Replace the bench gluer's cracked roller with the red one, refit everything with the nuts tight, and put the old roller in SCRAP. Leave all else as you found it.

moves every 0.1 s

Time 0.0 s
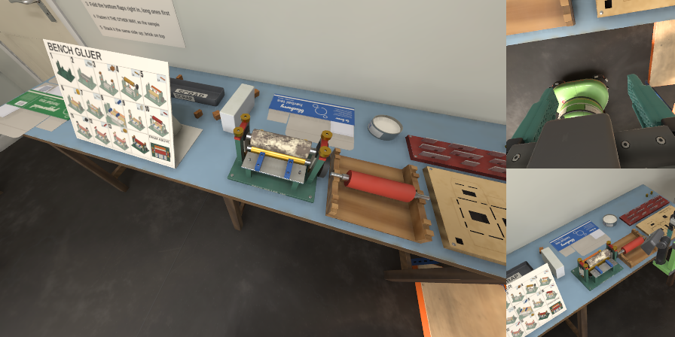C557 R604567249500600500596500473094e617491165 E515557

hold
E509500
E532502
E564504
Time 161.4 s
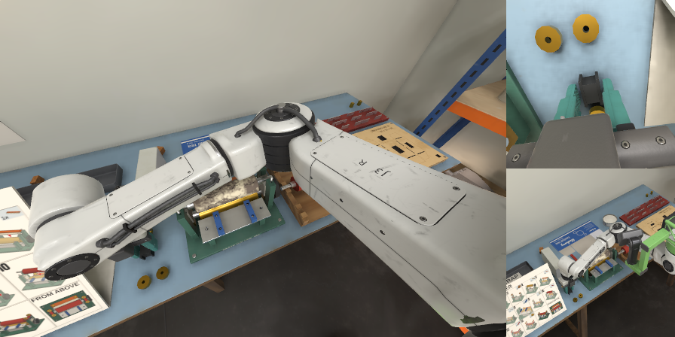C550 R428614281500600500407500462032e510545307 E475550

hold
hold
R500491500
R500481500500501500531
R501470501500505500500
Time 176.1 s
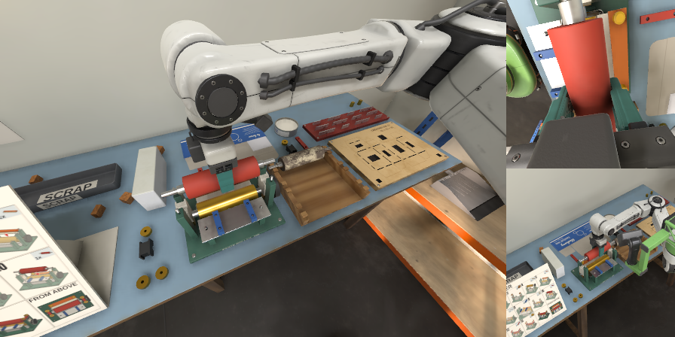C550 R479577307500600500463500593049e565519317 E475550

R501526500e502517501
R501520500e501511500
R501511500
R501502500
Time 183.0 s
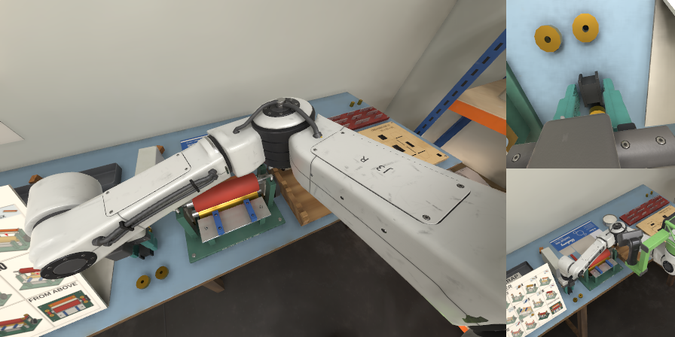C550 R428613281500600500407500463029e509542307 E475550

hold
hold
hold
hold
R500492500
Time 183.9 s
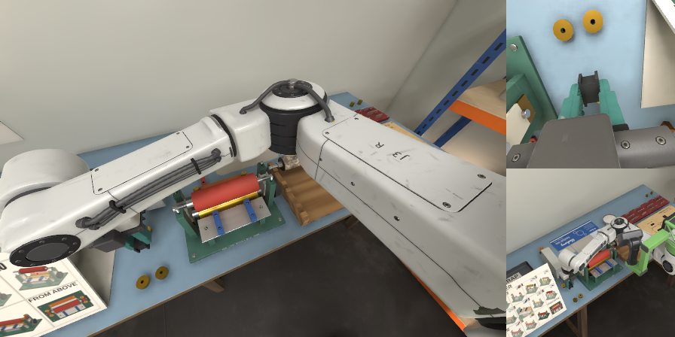C550 R431600283500600500407500463024e512537309 E475550

R523455514e525474513
R528456517e528474513
R530459518
R532463519
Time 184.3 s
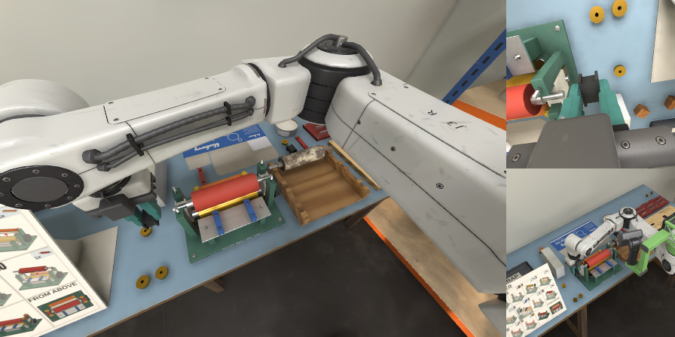C550 R443582290500600500407500463024e524526314 E475550

R532469519
R528481517e529487506
R522494513
R513504508
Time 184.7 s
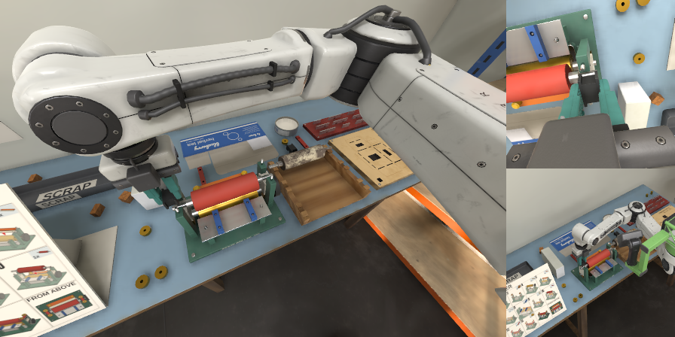C550 R454575296500600500407500463024e536520317 E475550

R505509503
R500508500
R500503500
R500500500
hold
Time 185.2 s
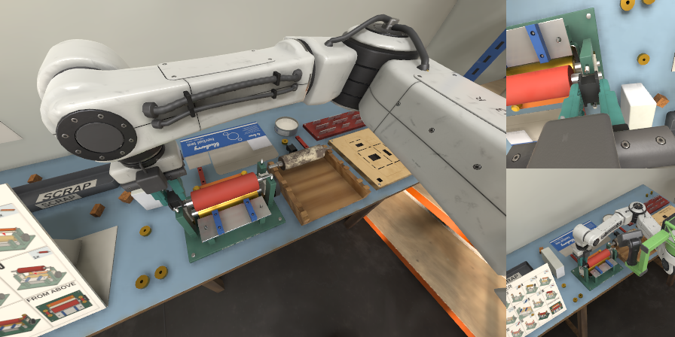C550 R454578297500600500407500463024e538522317 E475550

hold
R500500500
R500501500
R500503500
R500505500
R500506500
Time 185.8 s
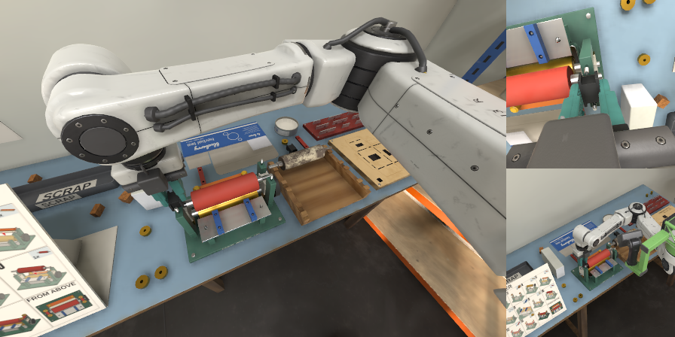C550 R454579297500600500407500463024e538523317 E475550

R500505499
R500505499
R500505500
R500505500
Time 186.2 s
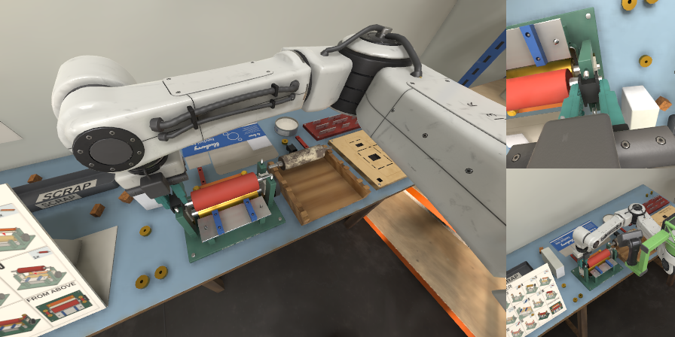C550 R454581297500600500407500463024e538524317 E475550

R500505500
R500505500
R501505500
hold
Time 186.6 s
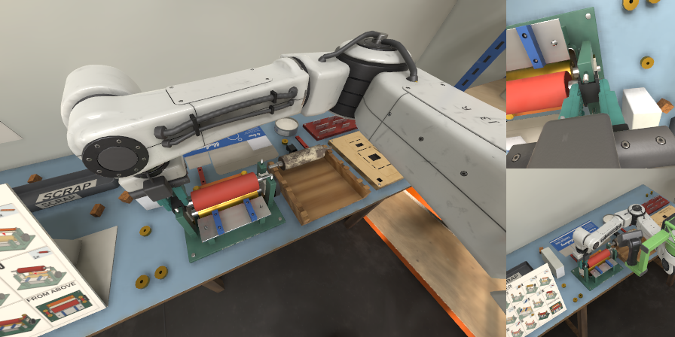C550 R454584297500600500407500463024e538526318 E475550

R500501500500500500510
R500500499500500500508
hold
hold
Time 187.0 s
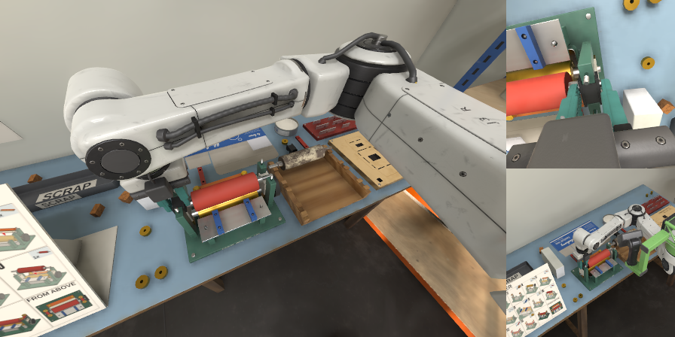C550 R454584297500600500407500463033e538526318 E475550

hold
hold
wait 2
R500489501
R500478503
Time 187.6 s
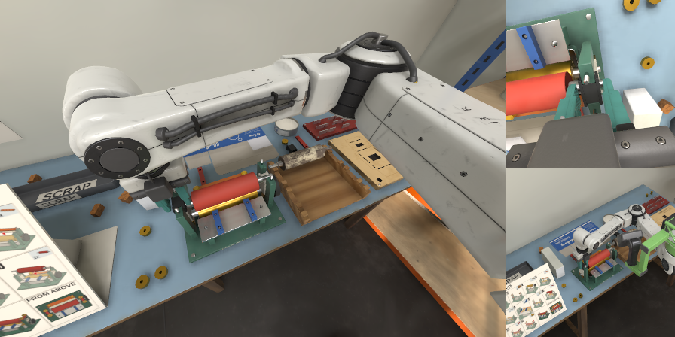C550 R454582297500600500407500463032e538525317 E475550

R499469512e503481500
R498469524e502478499
R498482540
R498501551
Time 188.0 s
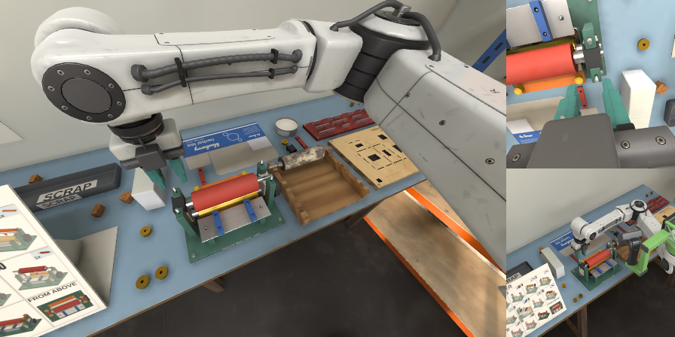C550 R453572307500600500407500463032e539519317 E475550

R497517556
R497529553e497516501
R498539547
R498545541
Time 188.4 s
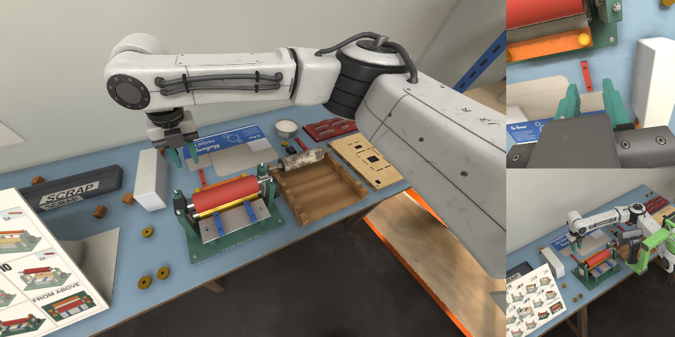C550 R453585329500600500407500463032e538528318 E475550

R498551532
R499549523
R500540512e497521498
R499528504e498512499
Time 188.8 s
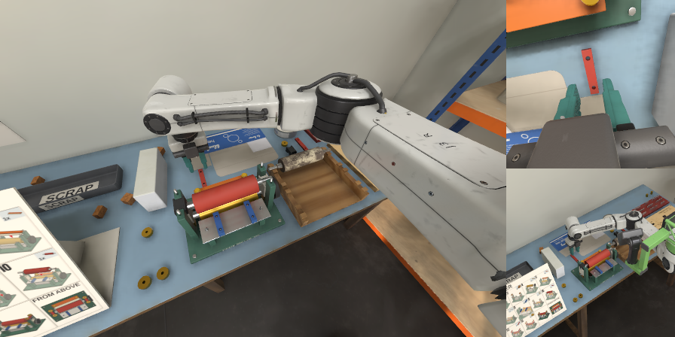C550 R453604340500600499407500463032e535538316 E475550

R499513500
hold
hold
hold
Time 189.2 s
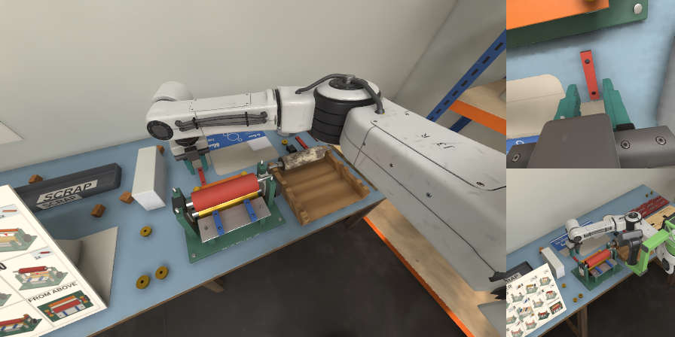C550 R452606340500600500407500463032e535538316 E475550

R500506500
R500513500
R499518500500501500500
R500519500
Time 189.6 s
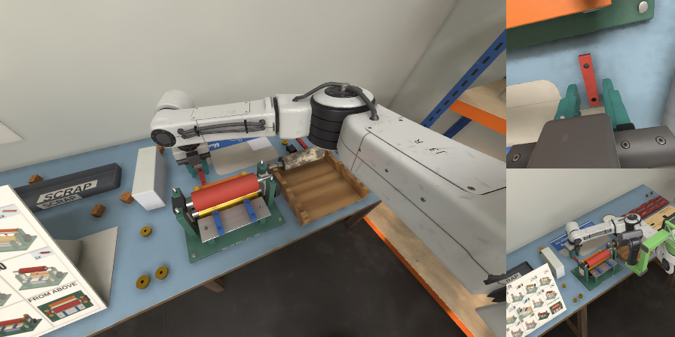C550 R452612340500600500407500463032e534541316 E475550

R500516500
R500512500
R500506500
hold
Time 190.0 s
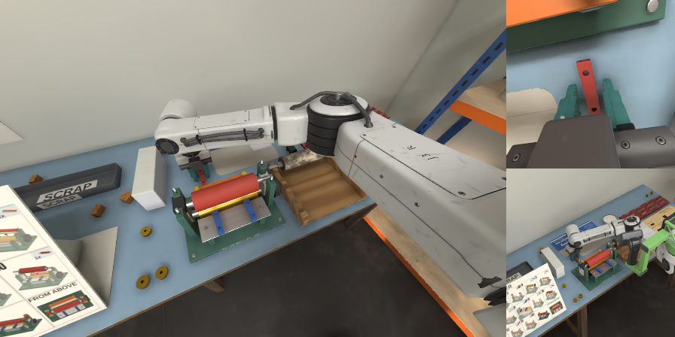C550 R452616340500600500407500463032e534545315 E475550

hold
R500499500500500500468
hold
hold
R500500500
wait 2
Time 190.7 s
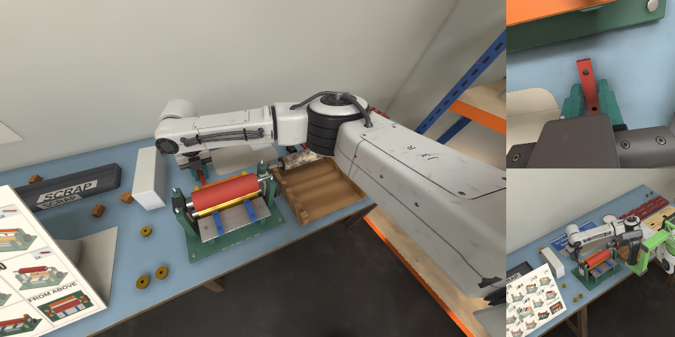C550 R452616340500600500407500463018e534545315 E475550

hold
hold
hold
hold
R500491500
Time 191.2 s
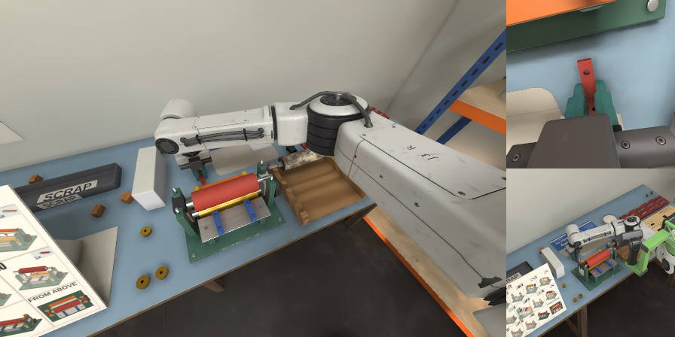C550 R452616340500600500407500463015e533545315 E475550

R500481499
R500468498e503479504
R501458496
R501449491
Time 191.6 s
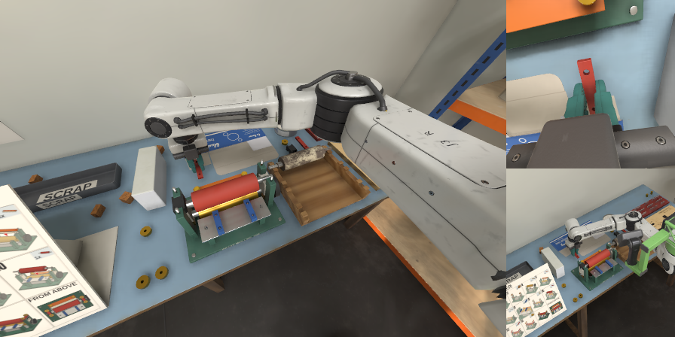C550 R452601339500600500407500464015e535537317 E475550

R501446485
R501447477e506470503
R502451470
R502458461
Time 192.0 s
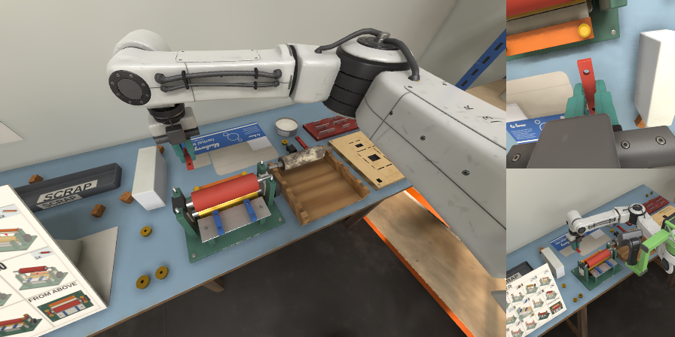C550 R453580328500600501407500463015e538525318 E475550

R502466454499499500500e505481500
R503476448e501483499
R503486446
R503500449
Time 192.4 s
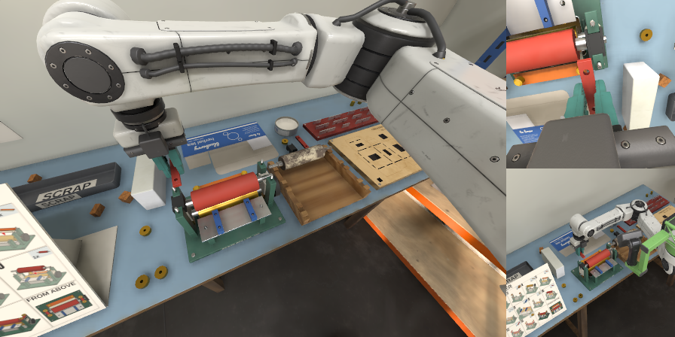C550 R454570307499600500407500463015e539518317 E475550

R502507457
R501514473
R500514488
R500509496
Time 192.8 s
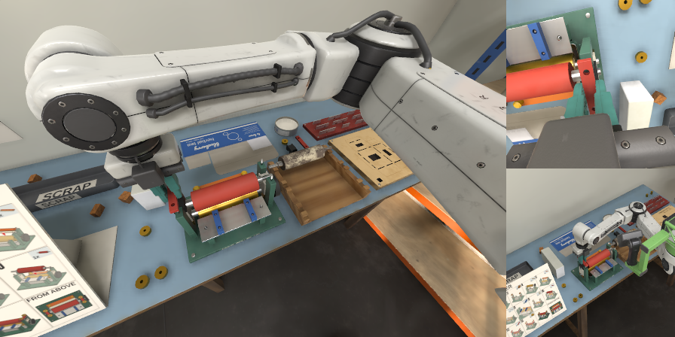C550 R454576297500600500407500463015e538521317 E475550

R500503499
hold
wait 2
R500500500
R500502500
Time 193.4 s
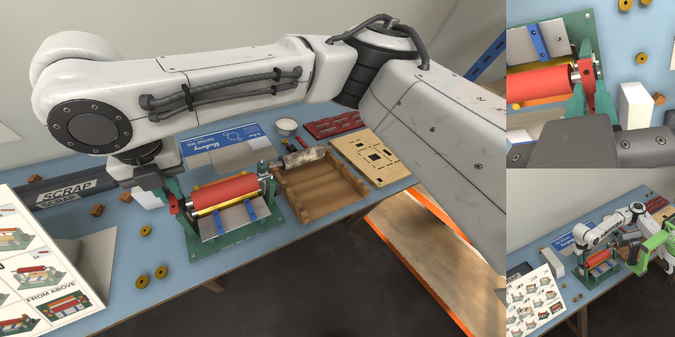C550 R454576297500600500407499463015e538522317 E475550

R500504500
R500504500e500498500
R500504500
R500504500
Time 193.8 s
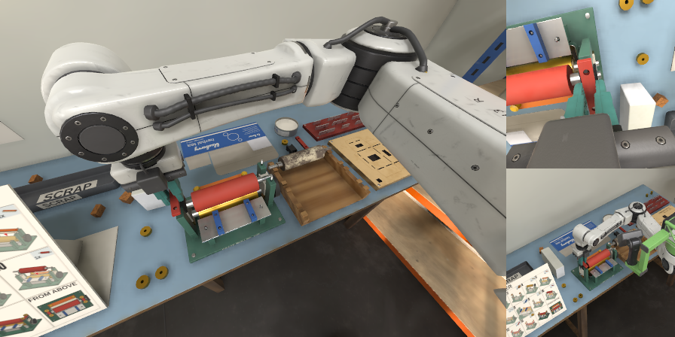C550 R454579297499600500407499463015e538522317 E475550

R501505500
R500504500
R500504500
R500505499
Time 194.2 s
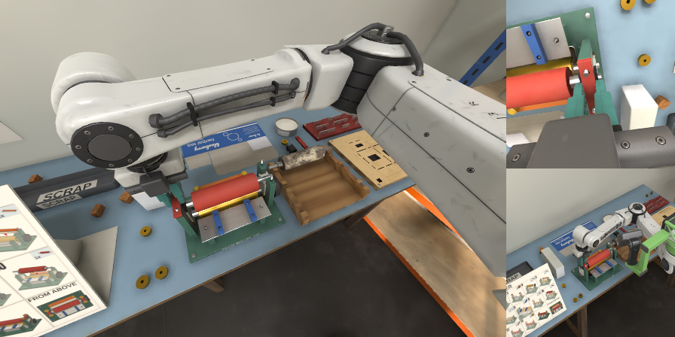C550 R454581297500600500407500463015e538524317 E475550

R500505499
R500503500
R500501500
R500500500500500500513
hold
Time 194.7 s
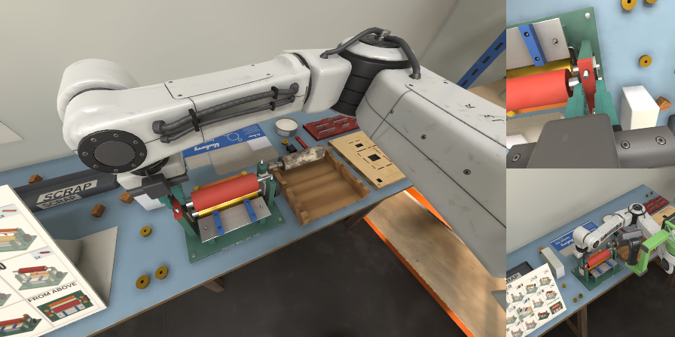C550 R454582297500600500407500463015e538525318 E475550

hold
hold
hold
hold
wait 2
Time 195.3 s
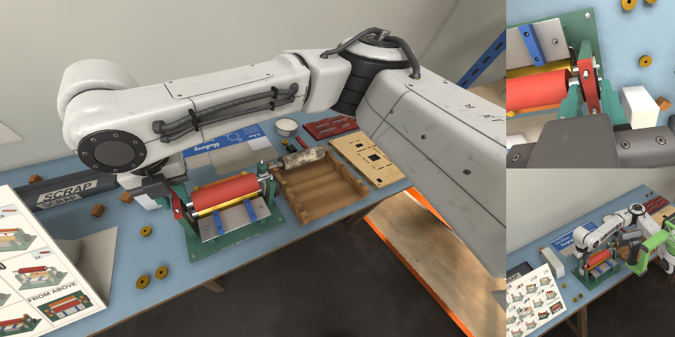C550 R454582297500600500407500463028e538525318 E475550

R500491500
R499481500500500500511
R493473499
R485472497
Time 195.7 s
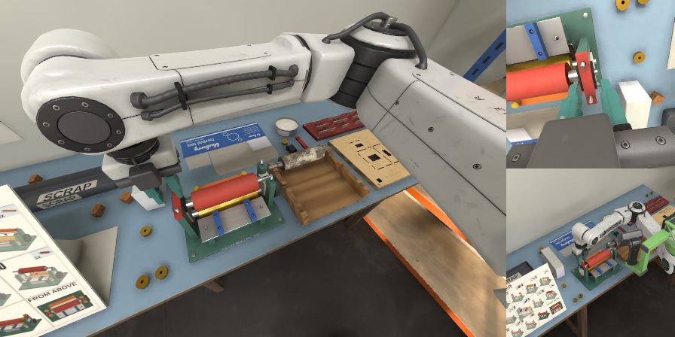C550 R452574297499600500407499463031e537521317 E475550

R473485495e472487493
R463503494
R459522494
R461534494
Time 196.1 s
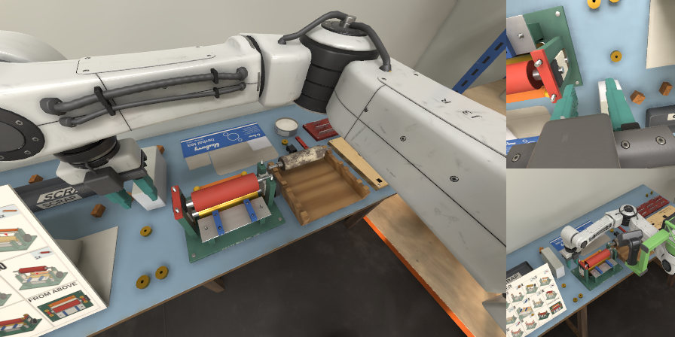C550 R437577295500600499407500463039e523521314 E475550

R465542494
R469546495
R477548497e478525489
R484546498e485523491
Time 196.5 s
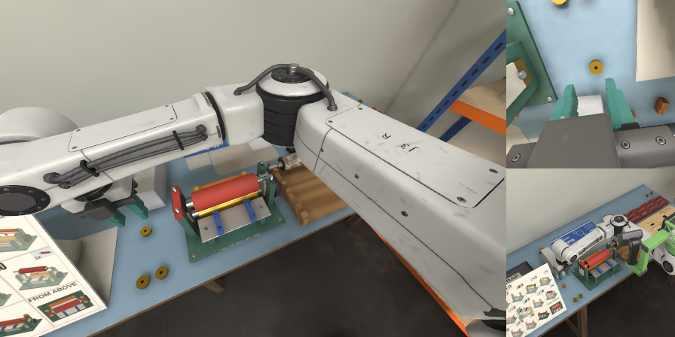C550 R425597293500600499407500463039e510532309 E475550

R491536499e491518494
R497524499
R500510500
hold
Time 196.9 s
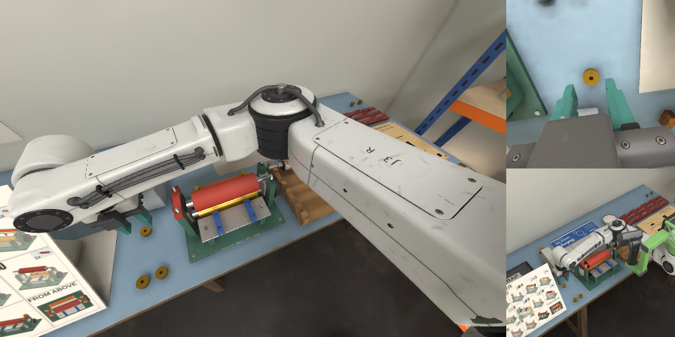C550 R423605293500600500407500463039e508537307 E475550

R500500500
hold
R500501500
R500506499
R500512499
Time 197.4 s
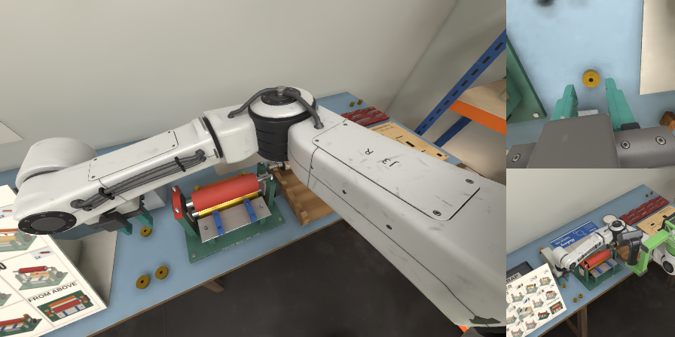C550 R423607292500600500407500463039e508538307 E475550

R500517499
R500519499
R499516499
R500511500
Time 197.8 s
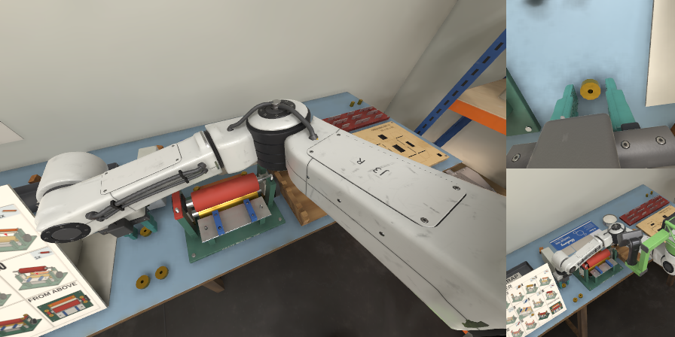C550 R423614292500600500407500463039e507543306 E475550

R500506500
hold
hold
R501499500500500500461
hold
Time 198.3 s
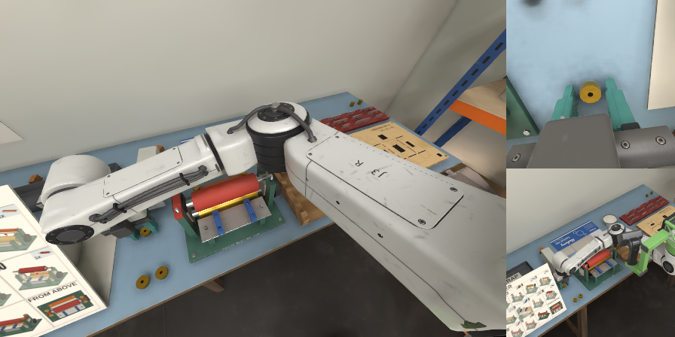C550 R423616292500600500407500463039e507544306 E475550

hold
hold
hold
hold
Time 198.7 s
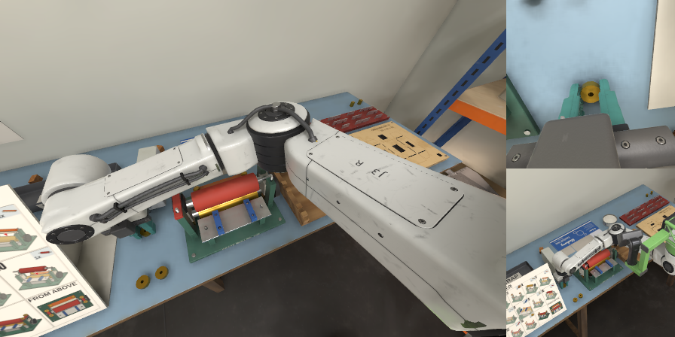C550 R423616292500600500407500463024e507544306 E475550

hold
hold
R500491500500499500500
R500481500500497500500
R502473500500493500500e501481504
